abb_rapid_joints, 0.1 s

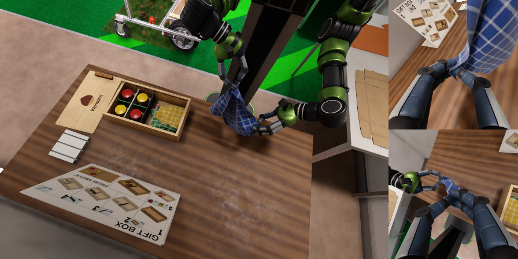R joints 5 -11 124 69 -102 73, 434 -79 356, 40 48 -78, 43 -85 -30, 0, tips 0 -3 144, 12 1 145, -12 3 146. L joints 3 -5 94 50 -100 -6, 483 61 220, 52 -68 -52, -85 -38 -36, 0, tips 0 4 146, 12 -2 147, -12 -6 147. Torso joints 842. Base. Camera 845 -106 813, -41 -8 -91, -34 94 7
T_ROB_R: MoveAbsJ [4.9,-11.2,124.5,68.9,-101.8,73.3], vmax, fine, tool0;
T_ROB_R: g_MoveTo 0.0;
T_ROB_R: Set_thumb [0.0,-2.9,143.7];
T_ROB_R: Set_index [11.5,0.7,145.3];
T_ROB_R: Set_middle [-11.5,3.0,146.0];
T_ROB_L: MoveAbsJ [3.1,-5.1,93.8,50.1,-100.2,-5.8], vmax, fine, tool0;
T_ROB_L: g_MoveTo 0.0;
T_ROB_L: Set_thumb [0.0,3.9,145.9];
T_ROB_L: Set_index [11.5,-2.5,147.1];
T_ROB_L: Set_middle [-11.5,-5.6,146.9];
Set_torso [841.7];
Set_base [0.0,0.0,0.0];

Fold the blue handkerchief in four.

T_ROB_R: MoveAbsJ [5.1,-11.1,124.1,67.4,-98.7,78.5], vmax, fine, tool0;
T_ROB_R: Set_thumb [0.0,14.1,133.8];
T_ROB_R: Set_index [11.5,-11.9,138.4];
T_ROB_R: Set_middle [-11.5,-11.6,138.2];
T_ROB_L: MoveAbsJ [1.5,-7.5,99.7,46.0,-97.8,-1.4], vmax, fine, tool0;
T_ROB_L: Set_thumb [0.0,-20.4,130.2];
T_ROB_L: Set_index [11.5,17.5,136.1];
T_ROB_L: Set_middle [-11.5,13.9,136.1];
